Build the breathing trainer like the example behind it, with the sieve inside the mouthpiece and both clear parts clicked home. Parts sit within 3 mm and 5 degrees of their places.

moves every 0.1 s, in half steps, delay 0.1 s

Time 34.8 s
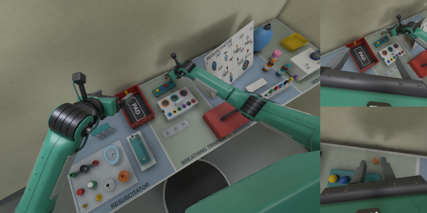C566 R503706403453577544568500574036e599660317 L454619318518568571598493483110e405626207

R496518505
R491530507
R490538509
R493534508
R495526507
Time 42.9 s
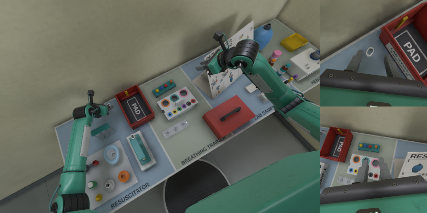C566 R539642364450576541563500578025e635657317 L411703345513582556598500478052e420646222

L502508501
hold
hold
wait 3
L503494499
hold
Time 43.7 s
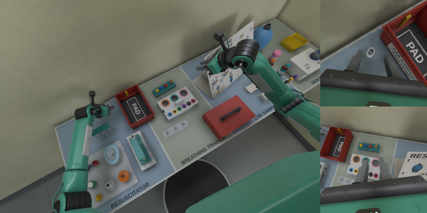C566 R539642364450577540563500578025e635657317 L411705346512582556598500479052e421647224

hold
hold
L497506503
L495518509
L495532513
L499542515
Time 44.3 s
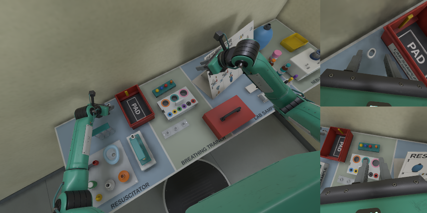C566 R539642364450576540563500578025e635657317 L410706347512582556598500479052e421647225

L501540513
L503530510500500500500
L502520505
L504514501
hold
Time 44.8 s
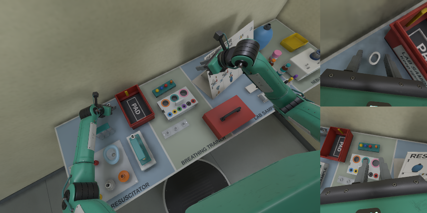C566 R539642364450577540563500578025e635657317 L410716350512582556598500478052e426649231

L503502499
hold
L501498498500500500473
hold
hold
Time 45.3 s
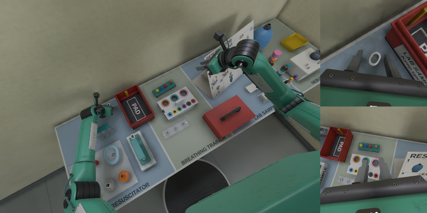C566 R539642364450577540563500578025e635657317 L410717351512582556598500478042e426650231

L503496499500500500495
hold
hold
hold
L501484498
L501468496
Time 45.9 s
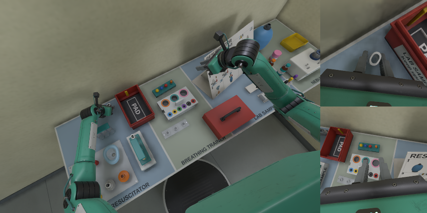C566 R539642364450577540563500578025e635657317 L410716351513582556598500478028e426650231

L503444497
L510424497500502500500
L518406498500506500500
L530398499500508500500
L551400500500510500500e484482496
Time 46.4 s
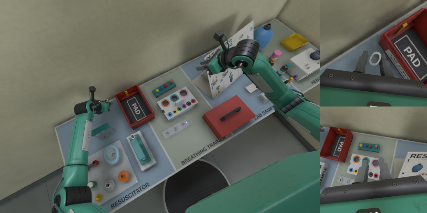C566 R539642364450576540563500578025e635657317 L413699350514582556597500476028e421645228

L571414499500510500500
L592440500500510500500
L604464503500512500500
L611488506501512498500
L612502508501510498500
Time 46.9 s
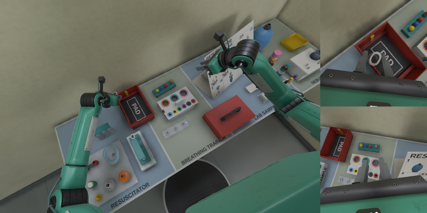C566 R539642364450577540563500578025e635657317 L434683351519582554594500467028e419643227

L613512513500510500500
L612512521502510501500
L609512528500510500500
L606512536500512500500
L601512544500512500500
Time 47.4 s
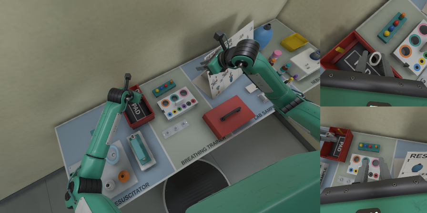C566 R539642364450577540563500578025e635657317 L463686356524582552591500458028e427649236

L601514551501510498500
L596512557501510498500
L590512562502510501500e570506575
L587514565502510501500e574500575
L584516566502510501500e576492576
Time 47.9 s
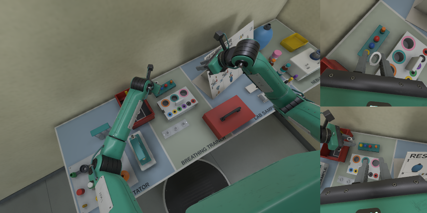C566 R539642364450577540563500578025e635657317 L488691372529582549586500449028e442652254

L577520561500508500500e574488571
L567524555500506500500
L550528542500504500500
L536526530
L522524515502502501500
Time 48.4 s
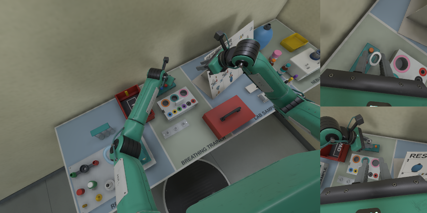C566 R539642364450576540563500578025e635657317 L506697387532582547583500444028e460649270

L511516506
L502508501500500500500
hold
hold
L499496497
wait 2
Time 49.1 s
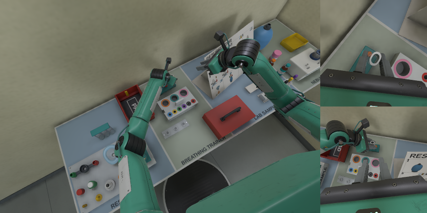C566 R539642364450576540563500578025e635657317 L508701389532582547583500444028e465649273

hold
L497496497
hold
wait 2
L502500507
L504504518
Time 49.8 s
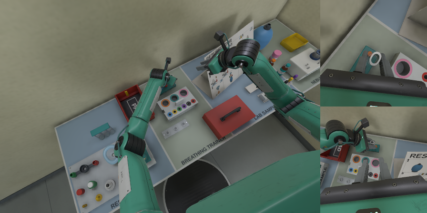C566 R539642364450576540563500578025e635657317 L508700389532582547583500444028e464649273

L505516521
L503530516500498500490
L500536506
L500532500
L500526496
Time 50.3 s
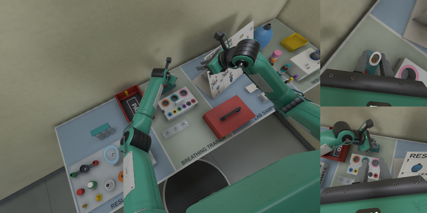C566 R539642364450576540563500578025e635657317 L508706394532582547583500444028e470647277

L500520496
L501520496
L501526496
L501528496
L501534496
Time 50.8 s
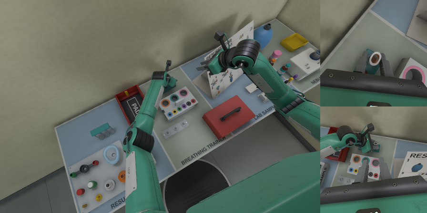C566 R539642364450576541563500578025e635657317 L508711394532582548583501445028e473647278

L501538496
L501536496
L500538496
hold
R499500504
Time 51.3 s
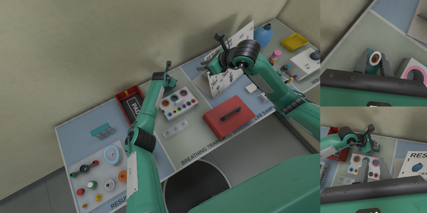C566 R539642363450576541563500578025e635657317 L508712394532581549583500444028e474646279

hold
L502536494
L502526494
L500514494
L500506496
L500498496
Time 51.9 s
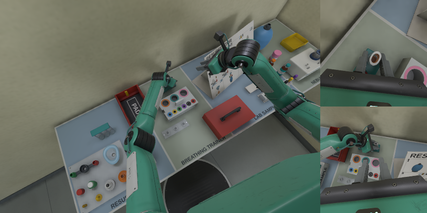C566 R539642364450576540563500578025e635657317 L508712394532581549583500444028e473647278

L502494494
hold
L500492496
hold
hold
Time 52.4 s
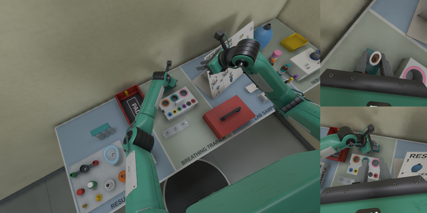C566 R539642364450576540563500578025e635657317 L509711394532582548583500444028e473647278

hold
L500502496
L500504496500500500512
hold
L499500497
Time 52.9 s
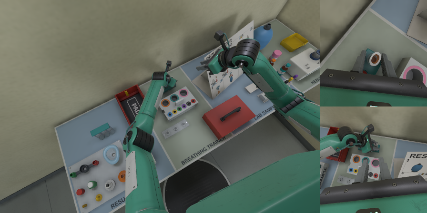C566 R539642364450576540563500578025e635657317 L508712394532582548583500445040e473647277

hold
hold
hold
L497484492
L490468488
L475454476e460508476
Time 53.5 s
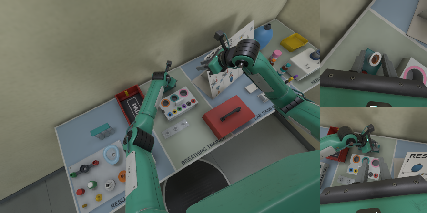C566 R539642364450576540563500578025e635657317 L508711393532582548583500445040e472647277

L459446461500498500509e443514464
L440446443498490499500
L425450433494482500512
L417458426492476499500
L415462425491472501512
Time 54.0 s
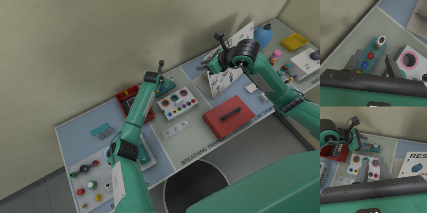C566 R539642364450576540563500578025e635657317 L496699382528583548587499450061e455651266

L416470423489468500500
L416474423489468500511
L413478420489468500500
L411478419489468500512e454500436
L413480420487468500500
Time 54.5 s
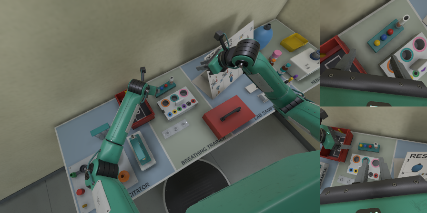C566 R539642364450576540563500578025e635657317 L474691363515587547597496476084e438652248

L414482421487470500515
L414482423489470500500
L414482421489468500500
L414480421489468500500
L413480418489470500500
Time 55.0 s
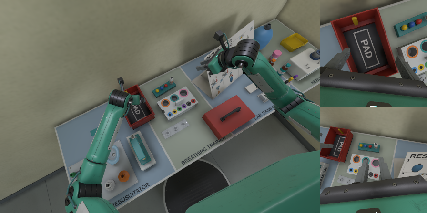C566 R539642364450576540563500578025e635657317 L452686342503591541600495504110e426650231

L414482421489470500500
L414486421489468500500
L414488421489468502500
L414490421489470502500
L421496425489474500500
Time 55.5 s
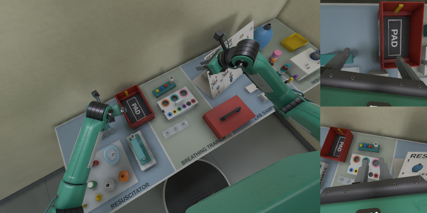C566 R539642364450576540563500578025e635657317 L429682321492595531594497533110e416643213

L429502433492480499500
L443512447494486500500
L457518462497492501500
L475522480
L490518492
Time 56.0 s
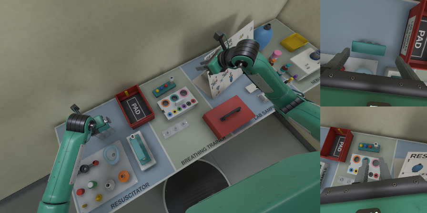C566 R539642364450576540563500578025e635657317 L412684306488596523588499548110e411636200

hold
hold
L503498499
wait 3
L504498501
L506498502
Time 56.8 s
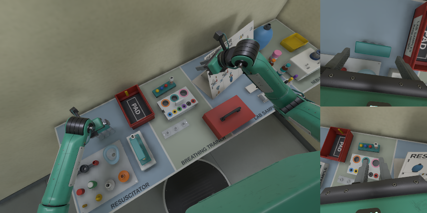C566 R539642364450577540563500578025e635657317 L410686305488596523588499548110e411636199

hold
hold
hold
L500508500
L497520503498498499500
L493534506
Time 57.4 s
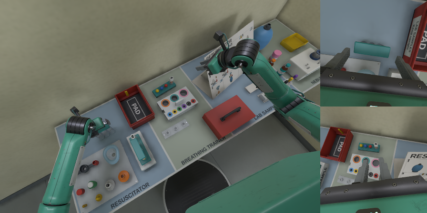C566 R539642364450577540563500578025e635657317 L410687305488596523588499548110e412637199

L493542508
L496540505499500502500
L499532502
L500522500
L500514500
